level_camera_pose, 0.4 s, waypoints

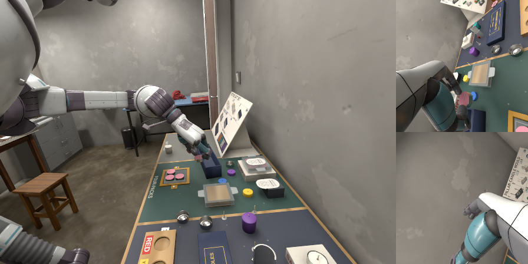R 40 -121 326, 73 5 68, 66 21 -72, 119, tips 21 -14 152, 30 130 154, 6 130 155. L -12 321 608, 30 92 24, -72 5 69, 15, tips 24 -33 134, 26 -81 136, 9 -55 78. Camera 438, -3 34 94, 100 8 0
R510470332573505568566521428119t500500500i500500500m500500500 L497580402530592524428505569015t500500500i500500500m500500500

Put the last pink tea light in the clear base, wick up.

L479589416528593525428503569000t500493497i502508496
